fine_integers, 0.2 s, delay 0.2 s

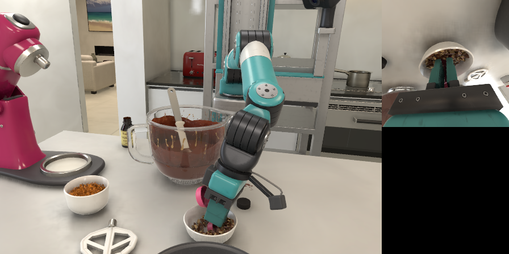R 857 -79 51, 9 -26 -96, 97 -19 14, 9. Camera 1377 -13 418, -92 -22 -32, -23 97 1
85730,-7906,5083,22382,18062,-1453,919

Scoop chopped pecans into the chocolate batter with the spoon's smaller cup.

85816,-7230,5438,24352,19252,2002,0
